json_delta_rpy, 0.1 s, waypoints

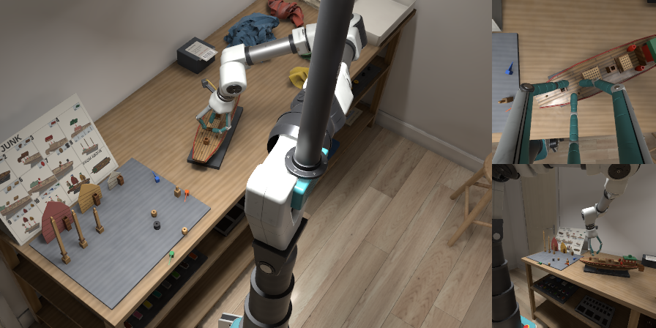R 449 -441 143, 33 -10 -94, -63 -77 -14, 25, tips 0 -19 200, 17 9 200, -16 9 199. Base. Camera -233 734 1524, 27 -59 -76, -89 -46 5

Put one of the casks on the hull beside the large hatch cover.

{"arm": {"position": {"x": 6.4, "y": 138.8, "z": -10.0}, "rotation": {"roll": 1.6, "pitch": 8.5, "yaw": 5.2}, "index": {"index_x": 0.1, "index_y": 0.0, "index_z": 0.0}, "middle": {"middle_x": -0.6, "middle_y": 0.7, "middle_z": 0.7}}, "base": {"forward": -0.2, "left": -0.2, "turn_left": 0.1}}
